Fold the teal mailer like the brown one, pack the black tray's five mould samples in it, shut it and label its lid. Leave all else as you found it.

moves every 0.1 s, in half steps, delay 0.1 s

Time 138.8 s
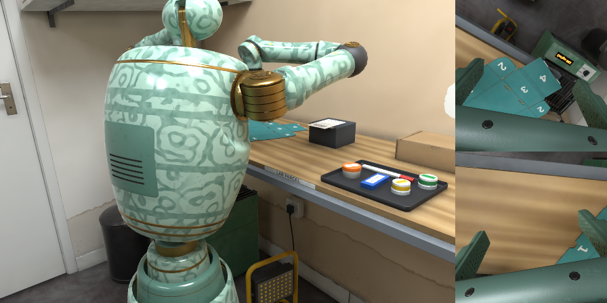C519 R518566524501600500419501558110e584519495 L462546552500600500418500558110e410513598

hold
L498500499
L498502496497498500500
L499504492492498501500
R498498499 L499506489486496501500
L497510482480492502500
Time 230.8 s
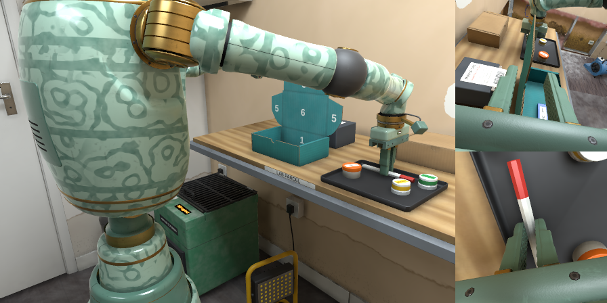C519 R601593467500600500420500440012e553519415 L542532559557526422419499441034e450521562

R500442500
R500416500
R497410500
R497432500
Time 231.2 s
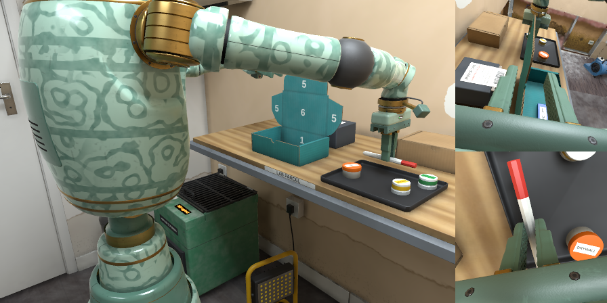C519 R601578467500600500420500440012e555513411 L542532559557526422419499441034e450521562

R500468500
R500492500
hold
hold
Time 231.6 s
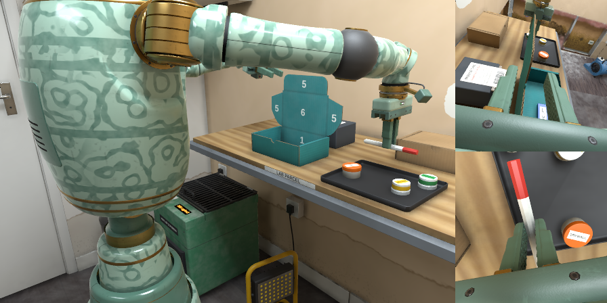C519 R601574467500600500420500440012e555511410 L542532559557526422419499441034e450521562

R472496518e501490496
R443492541
R411494564
R391496579
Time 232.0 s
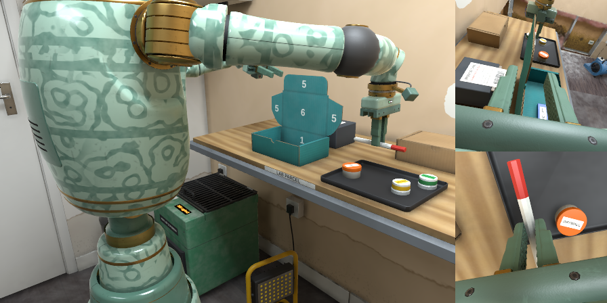C519 R593573472500600500420500440012e556509410 L542532558556526422419499441034e450522562

R386500588501500498500
R391500595
R401500605
R411498615
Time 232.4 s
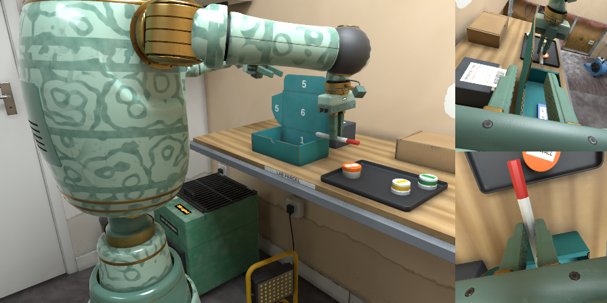C519 R567573494501600500420501440012e554510422 L542532558557526422419499441034e450522562

R418498619
R421504616
R438530591e451514592
R456560563e454528568
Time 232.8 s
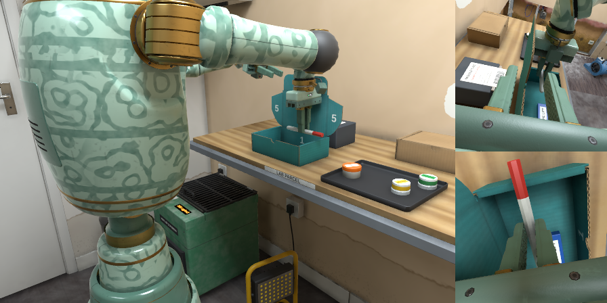C519 R552574515500600500420500440012e547510440 L542532559557526422419499441034e450522562

R480572530
R495570509
R501558498
R500544497
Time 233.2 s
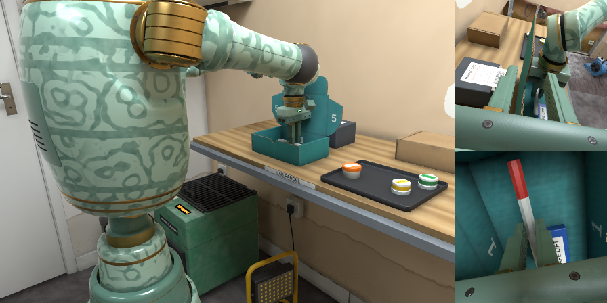C519 R548588521500600500420499441012e539517450 L542532559557526422419499441034e450522562

R500524497
R501508498501498498509
hold
hold
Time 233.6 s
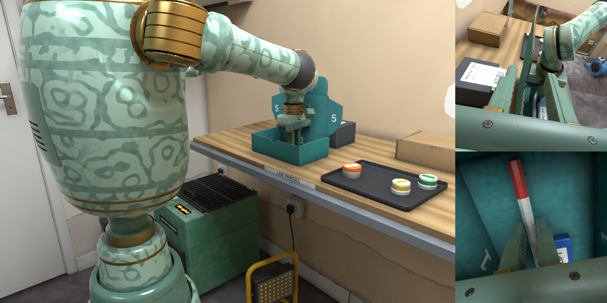C519 R548593521500600500420500440021e538521450 L542532559557526422419499441034e450522562

hold
R500494500
R500466500
R501434498500502500500
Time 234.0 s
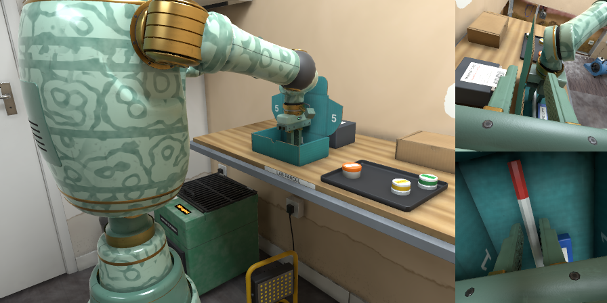C519 R548590521500600500420500440021e539519450 L542532559557526422419499441034e450522562

R507412488500508500500
R514410470503516500508
R534436437508534499500
R552472405514552499506e561474382
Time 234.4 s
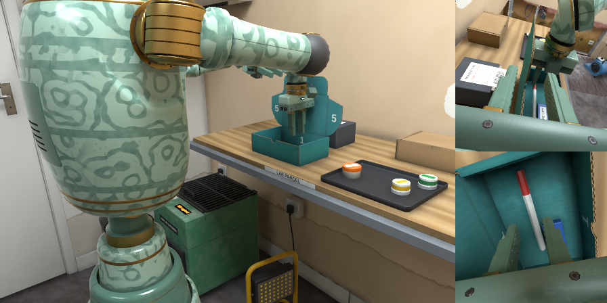C519 R550575517501600502415502447029e544512445 L542532559557526422419499441034e450522562

R564492387515562497500
R567496384515564497506
R564496384516564500500
R564496384516562500506
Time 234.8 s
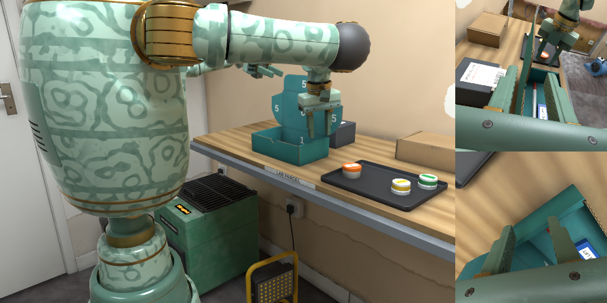C519 R566572491506599513400507495041e556508412 L542532559557526422419499441034e450522562

R568496382515562497500
R568496385514562496506
R568494385514562499500
R567494387514562499506
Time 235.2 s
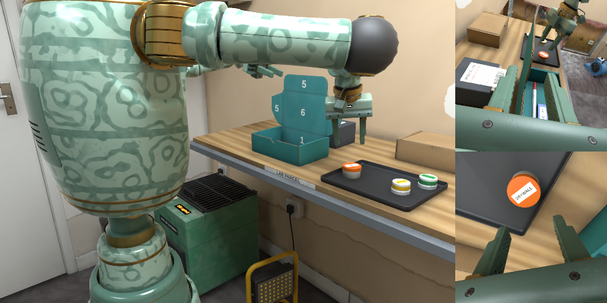C519 R581571467515597520409506540053e554506386 L542532559557526422419499441034e450522562

R568496385515562497500
R567496390514560496504
R555496408511550496500
R540496432507536498500
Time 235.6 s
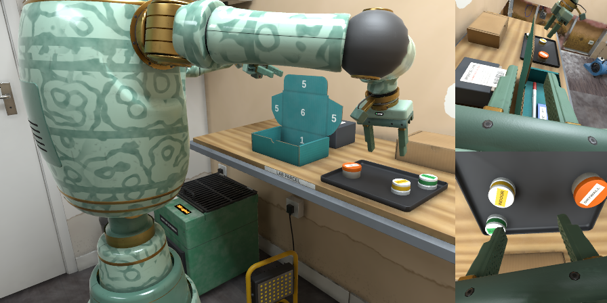C519 R595571445525594521434501575063e548505370 L542532558557526422419499441034e450522562

R523496462504520498500
hold
hold
hold
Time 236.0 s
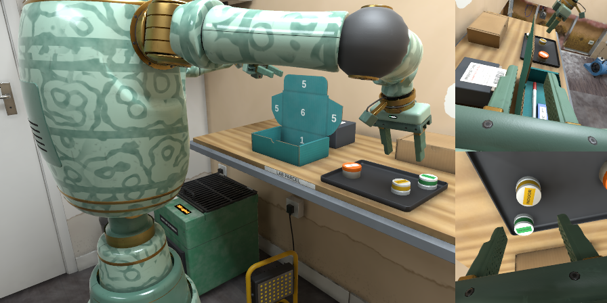C519 R598570440528594520441500581063e546505367 L542532559557526422419499441034e450522562

R499524502
R499550502e505510512
R499566502
R500566500
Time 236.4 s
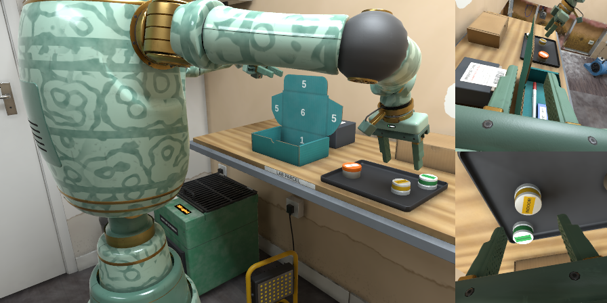C519 R598577441528594520441500580063e547506368 L542532559557526422419499441034e450522562

R499564502
R500554500
R498532499
hold
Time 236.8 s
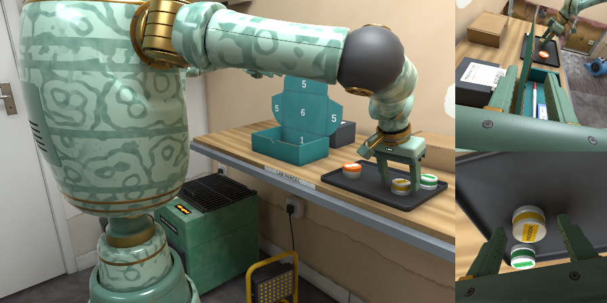C519 R598590441527594520441500581063e548511371 L542532559557526422419499441034e450522562

hold
hold
R500498500500500500472
hold
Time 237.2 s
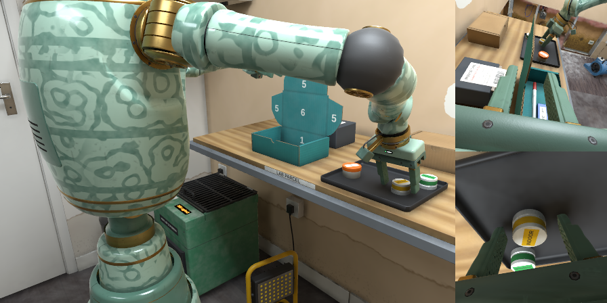C519 R598590441528594520441500581058e548511372 L542532559557526422419499441034e450522562

hold
hold
R500480500
R500444500
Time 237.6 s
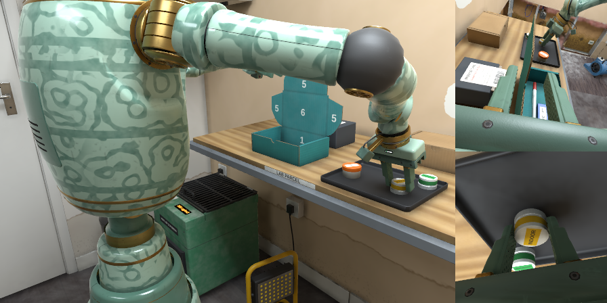C519 R598590441528594520441500581039e548511372 L542532559557526422419499441034e450522562

R499416502
R497410500
R497432500
R500466500
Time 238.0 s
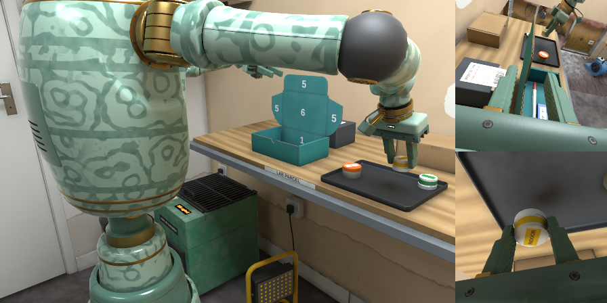C519 R598572441528594520441500580039e547505368 L542532559557526422419499441034e450522562

hold
hold
hold
hold
R487494525
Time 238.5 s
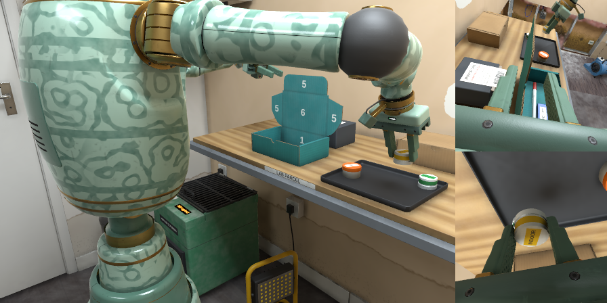C519 R598572441528594520441500580039e547505368 L542532559557526422419499441034e450522562

R473488555
R458490589e525498554
R447496612e532500575
R442498621e530506587
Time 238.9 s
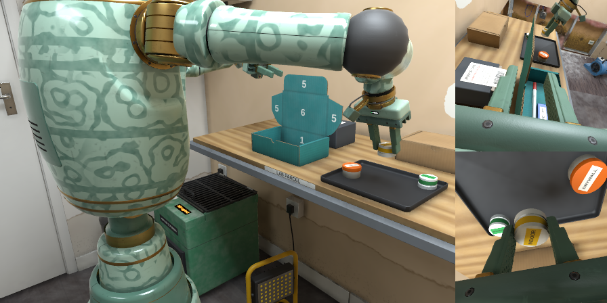C519 R591570455528594520441500580039e550505374 L542532559557526422419499441034e450521562

R441500622e527504597
R439498621e520504602
R439498621e512508608
R438498620e504508612
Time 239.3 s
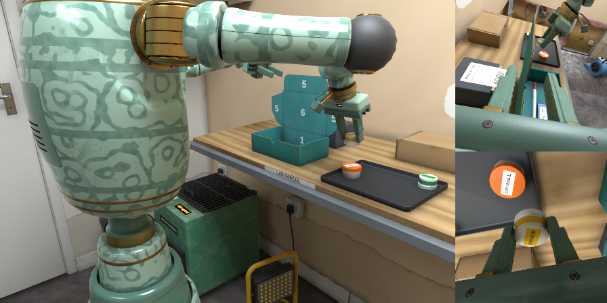C519 R577570483527594520441500580039e556507400 L542532559557526422419499441034e450522562

R436500619501498498500e497502614
R435498617
R434496619
R434496619
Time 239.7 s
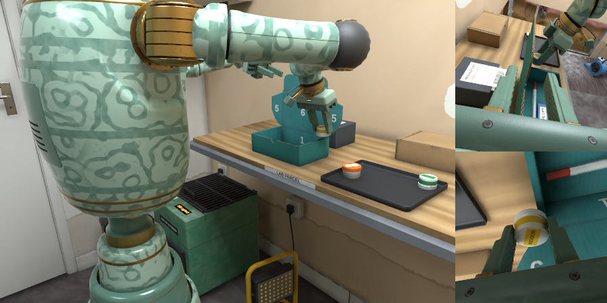C519 R565570505527594520440500580039e555507419 L542532559557526422419499441034e450522562

R435498617
R435502617
R438512610
R454540578
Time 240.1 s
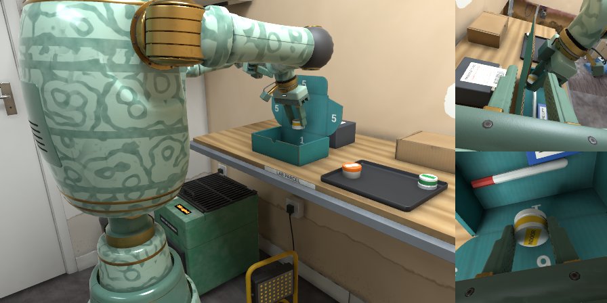C519 R549571533527594519440501580039e542509450 L542532559557526422419499441034e450522562

R476568542
R493574515
R499562502
R503550497501500498500
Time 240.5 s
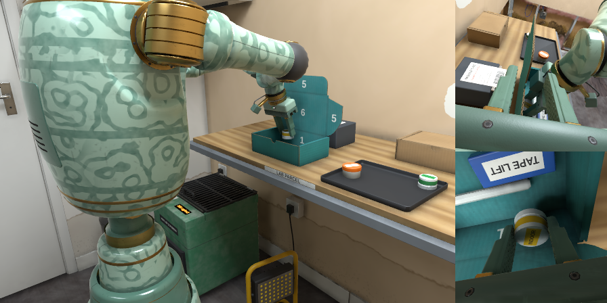C519 R545584539527594520440500580039e535516456 L542532559557526422419499441034e450522562

R503540497
R500524497
R500508497500500500510
hold
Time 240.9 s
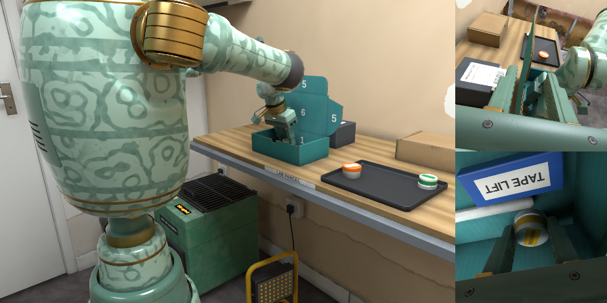C519 R545591539528594521440500580039e533521457 L542532559557526422419499441034e450522562

hold
hold
R500492500
R500466500e510476498
R503438497e520460491
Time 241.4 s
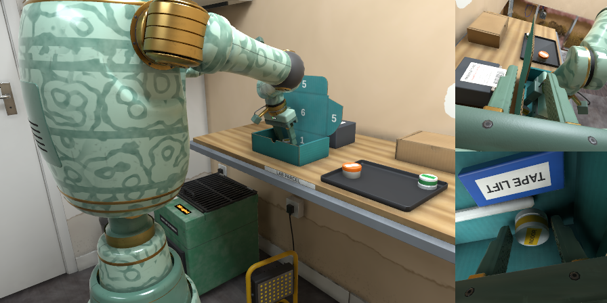C519 R545590538527594520440500580049e533521456 L542532559557526422419499441034e450522562

R514418480e537452474
R527418458500500500503e551452454
R549446424
R567476397500500500503
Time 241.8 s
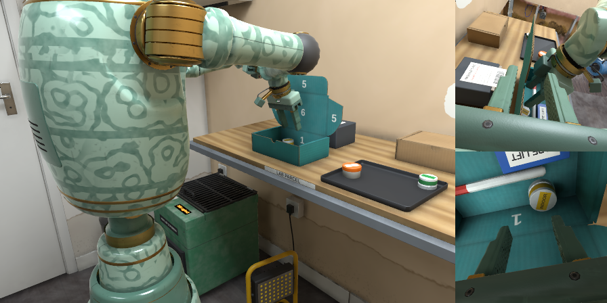C519 R551573530528594521440500580052e544510447 L542532559557526422419499441034e450522562

R578494380
R577498377499500502500
R576498379
R579496379499502502504
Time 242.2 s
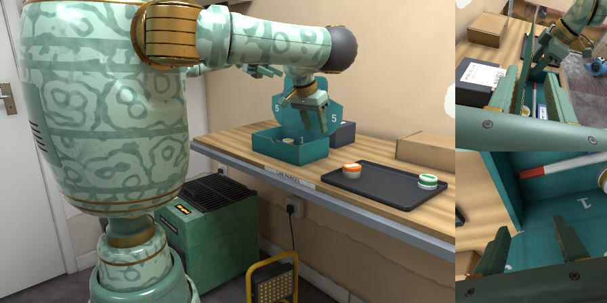C519 R566572508528594521440500580053e552509428 L542532559557526422419499441034e450522562

R580496380
R584496382
R587494388e499488406
R587492390499500502504
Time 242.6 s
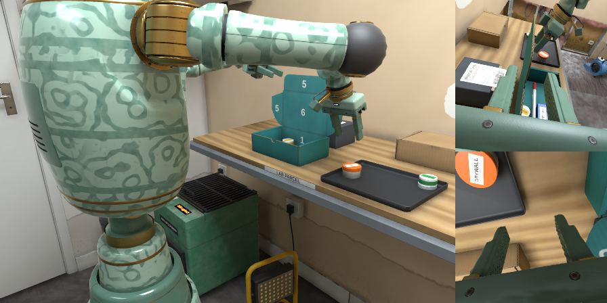C519 R584571484528594521440500580057e556509404 L542532559557526422419499441034e450522562

R589492392
R589492392
R588492393
R582492397
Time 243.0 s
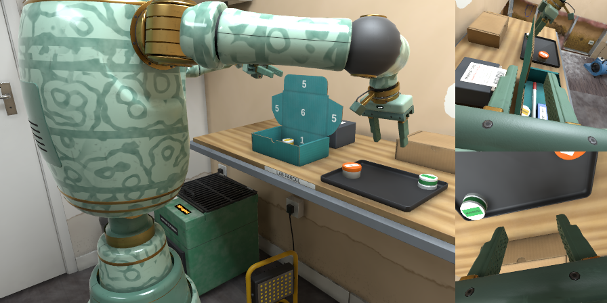C519 R603570462527594521440500580061e554507388 L542532559557526422419499441034e450522562

R566494417
R547496443500500500503
R525496469
hold
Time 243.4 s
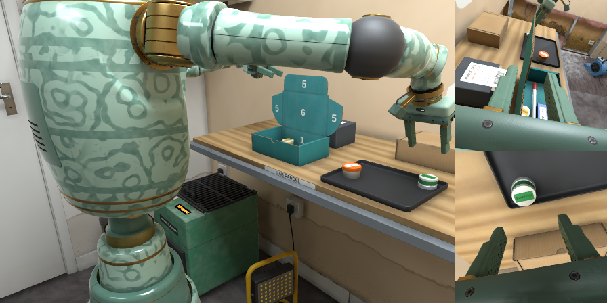C519 R616569446527594521440499580064e553507382 L542532559557526422419499441034e450522562

hold
hold
hold
hold
R500524500
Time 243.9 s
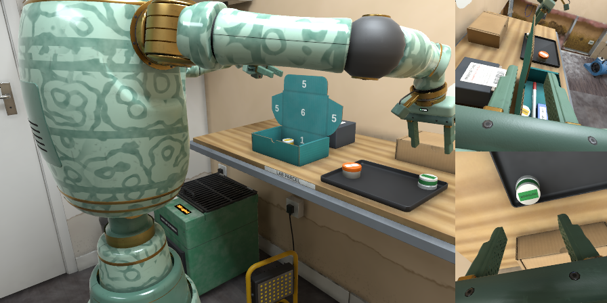C519 R617569446527594521440500580064e552507381 L542532559557526422419499441034e450522562

R499550502
R500566503
R500566503e502522517
R500564500e500520516
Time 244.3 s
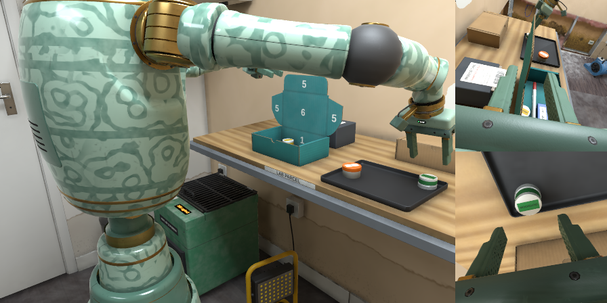C519 R617578446527594521440500580064e553511383 L542532559557526422419499441034e450522562

R500554500
R499532502
hold
R498498499
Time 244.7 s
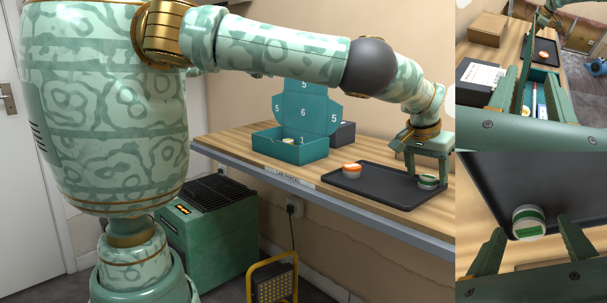C519 R617589447527594521441499580064e553515386 L542532559557526422419499441034e450522562

R498498499498500499472
hold
hold
hold
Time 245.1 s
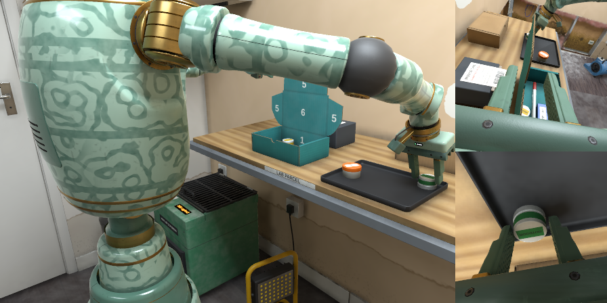C519 R617589447528594520441500580038e553515386 L542532559557526422419499441034e450522562

R500492500
R500460500500500500497
R500426500
R498412499
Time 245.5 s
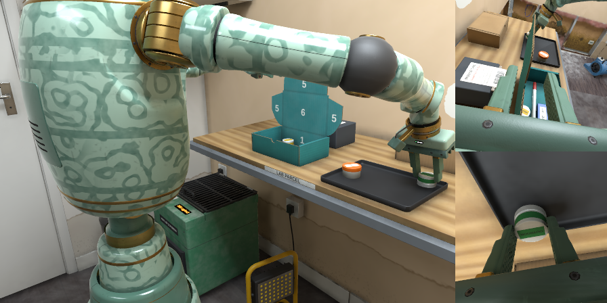C519 R617584447528594520441500580038e553511385 L543532559557526422419499441034e450522562

R497418500502500501500
R498448499
hold
hold
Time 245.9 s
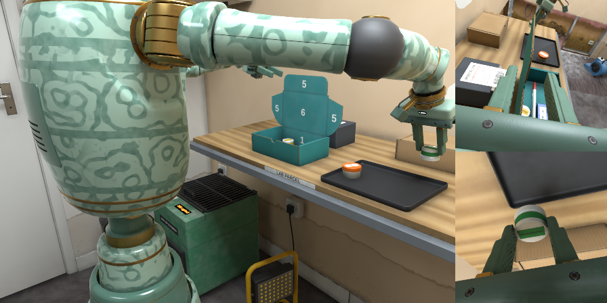C519 R617570447527594521440500580038e553507382 L542532559557526422419499441034e450522562

R500500500
R496498505
R479494522
R460490545
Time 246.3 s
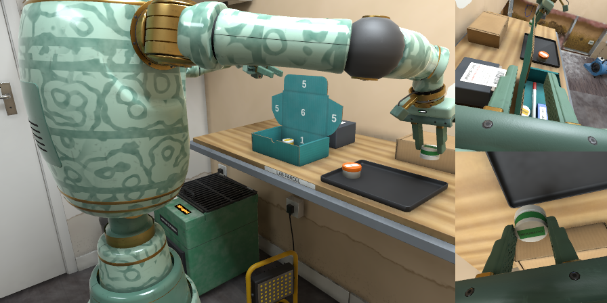C519 R615570449527594521440500580038e553507383 L542532558557526422419499441034e450522562

R439492571
R421496593e509492533
R412498604
R411498605
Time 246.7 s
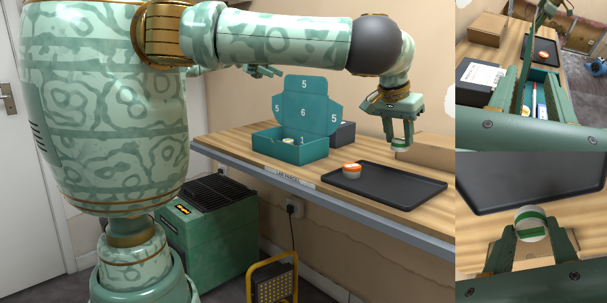C519 R602569463527594520440500580038e554506386 L542532559557526422419499441034e450522562

R411500603500500500500
R412498604501500498500
R415498604
R415498606e499496595
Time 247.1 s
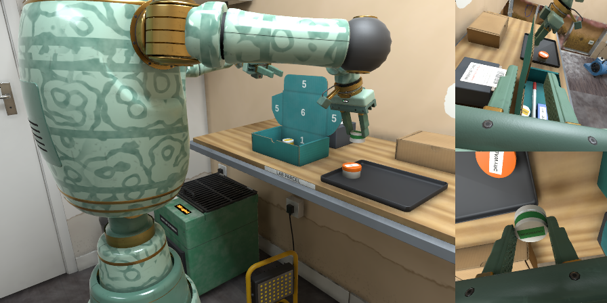C519 R583569485528594520440500580038e556507400 L542532559556526422419499441034e450522562

R421498612
R427500614
R427502614
R432510608
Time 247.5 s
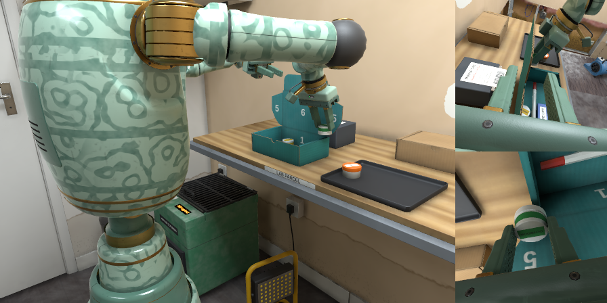C519 R565569511527594520441500580038e553507428 L542532559557526422419499441034e450522562

R449538577
R472568544
R490574515501498498500
R499564502
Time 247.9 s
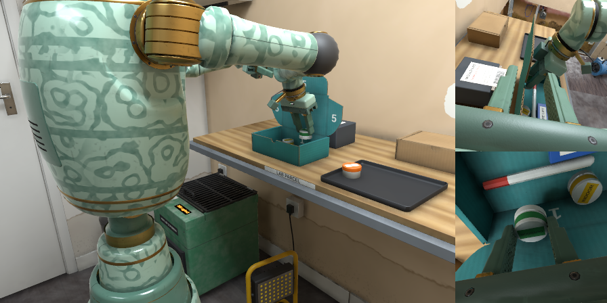C519 R557579523527594520441500580038e547512439 L542532559557526422419499441034e450522562

R500550497
R500540497
R500522497
R501508498500500500511
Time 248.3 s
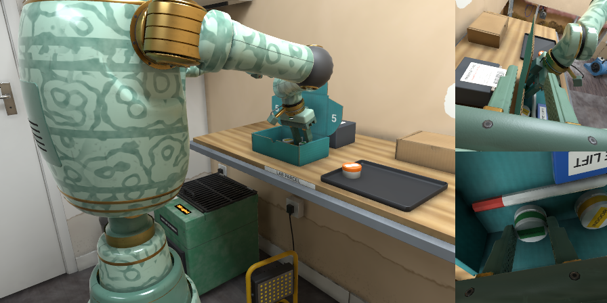C519 R557589523527594521440500580038e545518441 L542532559557526422419499441034e450522562

R501500498
hold
hold
R498492499
R498462499e510474498
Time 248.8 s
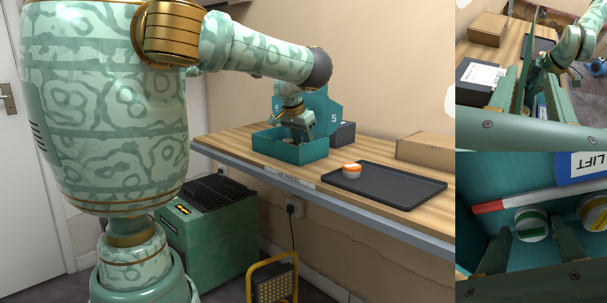C519 R557589523527594520440500580049e545519441 L542532559557526422419499441034e450522562

R501432496500498500503e518456491
R511424478496486502500
R521434455491468505503
R531460430485452506500
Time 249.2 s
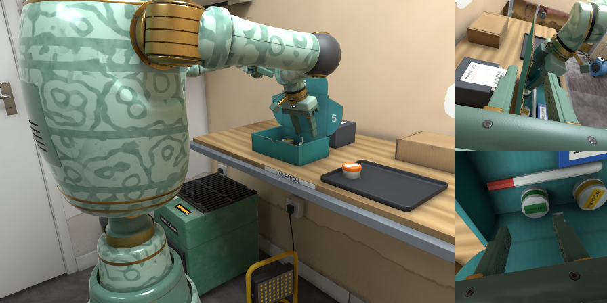C519 R559575518524595521431502573055e550510435 L542532559557526422419499441034e450522562

R538484412482440506505
R542496405481434508500
R542498405481434508504
R539496402481434508500
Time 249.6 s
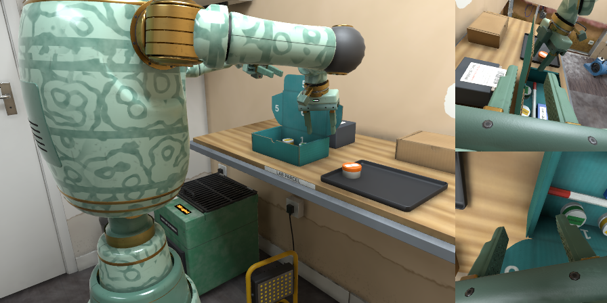C519 R567573502514597518409506540064e554509422 L542532559557526422419499441034e450522562

R534494401479434506504
R530492400479434506500
R526492399481434508503
R519492407482442506500
